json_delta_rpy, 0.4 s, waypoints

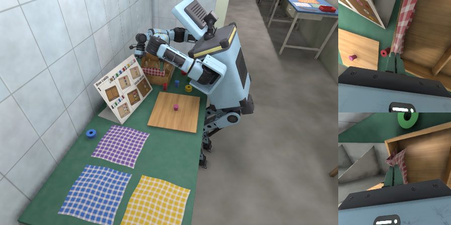R 616 72 127, -6 38 -92, 14 -91 -39, 2. L 440 44 126, -6 37 -93, 15 -91 -38, 2. Base. Camera -92 1253 912, 26 -68 -68, -93 -38 3

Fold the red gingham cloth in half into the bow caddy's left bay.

{"right": {"position": {"x": 2.7, "y": -16.2, "z": -4.4}, "rotation": {"roll": -0.4, "pitch": 0.0, "yaw": -0.4}, "grip": 0.01}, "left": {"position": {"x": 2.1, "y": -15.9, "z": -4.3}, "rotation": {"roll": 0.0, "pitch": -0.1, "yaw": -0.5}, "grip": 0.00}, "base": {"forward": -0.2, "left": 0.0, "turn_left": 0.0}}
